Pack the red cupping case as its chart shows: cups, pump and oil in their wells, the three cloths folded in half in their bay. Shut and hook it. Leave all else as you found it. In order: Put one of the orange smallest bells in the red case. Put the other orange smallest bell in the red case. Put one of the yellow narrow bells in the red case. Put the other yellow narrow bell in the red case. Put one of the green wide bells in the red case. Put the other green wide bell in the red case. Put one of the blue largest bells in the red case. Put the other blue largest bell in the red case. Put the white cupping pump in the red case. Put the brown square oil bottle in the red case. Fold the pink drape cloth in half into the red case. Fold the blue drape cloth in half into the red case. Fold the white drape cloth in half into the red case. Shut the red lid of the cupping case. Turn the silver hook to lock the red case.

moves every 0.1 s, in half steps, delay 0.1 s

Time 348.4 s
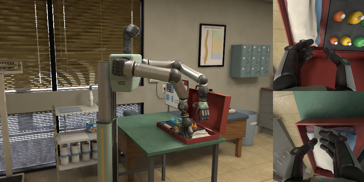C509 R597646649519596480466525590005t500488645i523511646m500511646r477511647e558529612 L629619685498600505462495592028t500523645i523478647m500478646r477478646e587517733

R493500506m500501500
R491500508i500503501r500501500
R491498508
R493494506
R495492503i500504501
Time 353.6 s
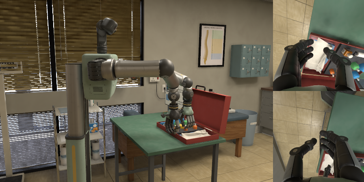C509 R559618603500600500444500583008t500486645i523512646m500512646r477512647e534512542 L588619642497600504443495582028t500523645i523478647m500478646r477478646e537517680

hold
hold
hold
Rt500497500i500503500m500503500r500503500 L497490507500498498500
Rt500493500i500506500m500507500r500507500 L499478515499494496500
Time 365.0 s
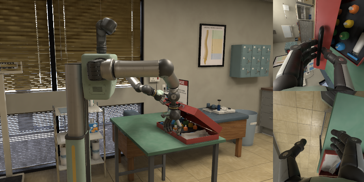C509 R559618603500600500444501583069t500456645i523542646m500543646r477543647e534512542 L568589716583544534460590483007t500514646i523490646m500490646r477490646e468521754

L471534488504500491500e555554478
L473530487503500493500t500495498e542550479
L479522490503498493500t500495498e527544484
L486516493e517536486
L486514491501500496500t500494498e506534489
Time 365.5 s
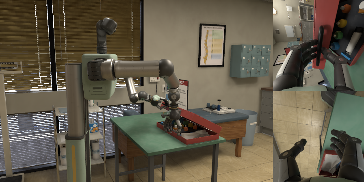C509 R559618603500600500444500583069t500456645i523542646m500543646r477543647e534512542 L562598714585538536465593486006t500514645i523490646m500490646r477490646e479536749

L486514491501500496500e488540492
L486516491501500496500e472548494
L484518491501500496500e461554492
L482520492503500495500e459554490
L482520492503500495500e461548490
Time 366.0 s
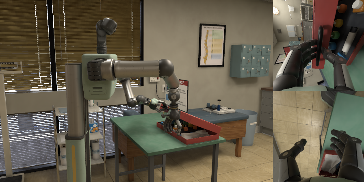C509 R559618603500600500444500583069t500456645i523542646m500543646r477543647e534512542 L559603713587535536468594487005t500513645i523490646m500490647r477490646e473545747

L481524490501500494500t500494497e466548485
L479538488502500491500e463556479
L477544489504500491500e462556475
L475546489503500493500e468550474
L479542490503500493500e473542477
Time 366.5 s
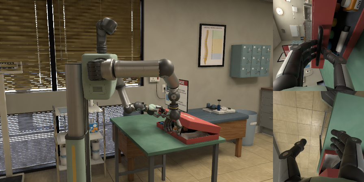C509 R559618603500600500444500583069t500456645i523542646m500543646r477543647e534512542 L554615711589528537474596489006t500513645i523489646m500489647r477489646e461562741

L484534491503500493500e475536479
L486528491501500494500e477530480
L488524492501500496500t500494497r500501500e482524483
L490518494e485518487
L492510493502500498500i500501500e488514490
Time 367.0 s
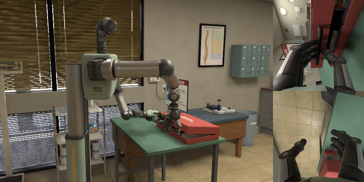C509 R559618603500600500444500583069t500456645i523542646m500543646r477543647e534512542 L551623710590523538478597491006t500513645i523489646m500489647r477489647e455570736

L495504495e490508494
L495500495t500493497i500501500
hold
Lr500502499
hold
L497496495m500502499r500503499
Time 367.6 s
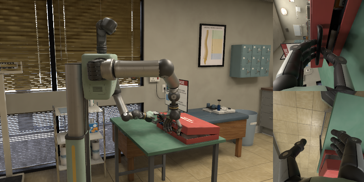C509 R559618603500600500444500583069t500456645i523542646m500543646r477543647e534512542 L551625710590523538479597492006t500513645i523489647m500489647r477489647e454572735

L497500495500502498500i500502499
L495506495e490508494
L492512493500500498500e485514489
L492514493499500496500m500502499e486516485
L492516493i500502500r500503499e486516485
L492516493502502498500m500503499e487516486
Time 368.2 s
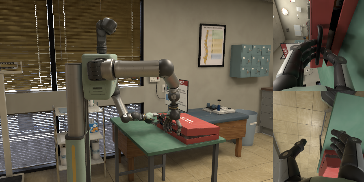C509 R559618603500600500444500583069t500456645i523542646m500543646r477543647e534512542 L550628709590520538481598492006t500513645i523489647m500489647r477489647e450575731

L495514495e489516486
L495514495500500498500t500492497e488514484
L495510495499500496500i500502499r500503499e491512486
L495508495e491510488
L495506495i500502499e490510490
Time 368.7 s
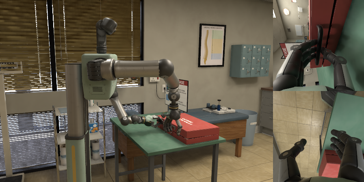C509 R559618603500600500444500583069t500456645i523542646m500543646r477543647e534512542 L550633709591518538483598493006t500513645i523489647m500489647r477489647e447579728

L495504495i500502499e490508490
Le490506492
L495500495r500504499
L495500495500502500500
Lr500504498
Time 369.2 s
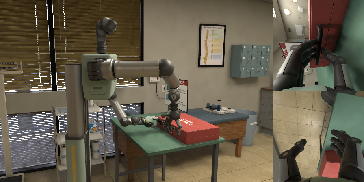C509 R559618603500600500444500583069t500456645i523542646m500543646r477543647e534512542 L550634709591518538484598493006t500512645i523489647m500489647r477489647e444580726

L497500495500500500500m500504499
hold
Li500503498r500505498
Lt500496497i500500498m500501499r500502498
L495498495t500500497i500496498m500497499r500498498
Lt500505498i500492499m500492499r500493498
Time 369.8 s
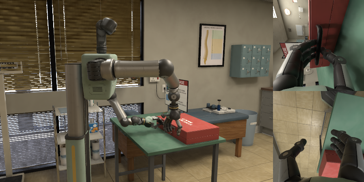C509 R559618603500600500444500583069t500456645i523542646m500543646r477543647e534512542 L550634709591517538484598494005t500512645i523488646m500489647r477488647e445580726

Lt500508499i500490500m500490499r500491499
Lt500509500r500492500
Lt500507501i500497501m500496500r500495501
Lt500504502m500499501r500499502
Lr500500501
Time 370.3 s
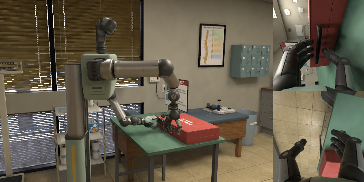C509 R559618603500600500444501583069t500456645i523542646m500543646r477543647e534512542 L549634709591518538484598493025t500521644i523478646m500479646r477478646e444580726

L500498498t500501501
hold
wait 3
L500498500
hold
hold
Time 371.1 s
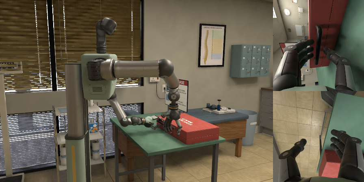C509 R559618603500600500444501583069t500456645i523542646m500543646r477543647e534512542 L550634709591518538484598493026t500522645i523479646m500479647r477479647e445580726

hold
L489494494e489502496
L479492490e478504492
L470492486e469506488
L466492485e464506485
L468492484500498498500e466506485
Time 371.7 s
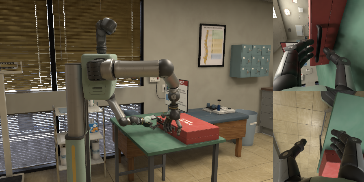C509 R559618603500600500444500583069t500456645i523542646m500543646r477543647e534512542 L545633707591518538483598493026t500522645i523479646m500479647r477479647e438581724

L476492485495498495500e472508484
L486494481486496493500e472514475
L493496479479494490500e472518465
L499498476475492487500e473522459
L501498475472492486500e476522456
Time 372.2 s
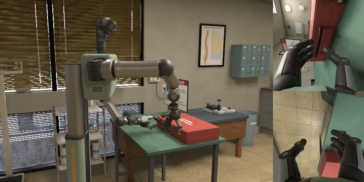C509 R559618603500600500444501583069t500456645i523542646m500543646r477543647e534512542 L541632702590517539490598481026t500522645i523479646m500479647r477479647e430585717

L503498475472492484500e483520461
L501498475470492484500e493518467
L503498475470492486500e498516472
L503498475470492486500e500516471
L503498475470492486500e501516469
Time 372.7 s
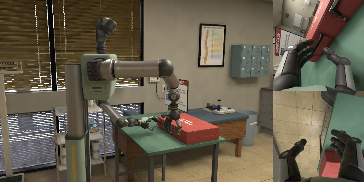C509 R559618603500600500444501583069t500456645i523542646m500543646r477543647e534512542 L542632696590516542506588454026t500522645i523479646m500479647r477479647e427589707

L503498475470492486500e502514471
L503498475470492486500
L503498475470492486500
L505498474470492484500
L507500474472494484500
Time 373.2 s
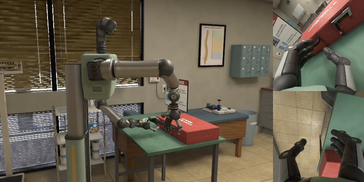C509 R559618603500600500444501583069t500456645i523542646m500543646r477543647e534512542 L543632689589516543521570431026t500522645i523479646m500479647r477479647e426593699

L511502473472496484500
L513502473470498484500
L513502473470500484500
L513502473471500482500
L513502473472498484500
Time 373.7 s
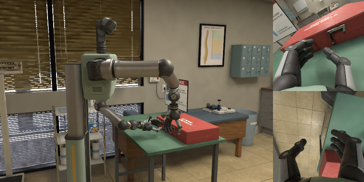C509 R559618603500600500444500583069t500456645i523542646m500543646r477543647e534512542 L547633682590514541532544416026t500522645i523479646m500479647r477479647e428596693

L513502473470498484500e514510481
L513502475470498484500
L515502474472498484500
L513502477474498485500
L512504479477500487500
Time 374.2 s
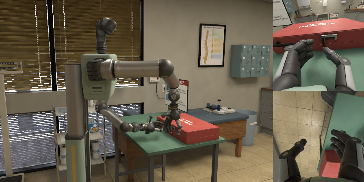C509 R559618603500600500444500583069t500456645i523542646m500543646r477543647e534512542 L551634675591512539537516409026t500522645i523479646m500479647r477479647e430598688

L512502487483500489500
L513500495490500494500
L515500501
L513500503498500500500
L507500503
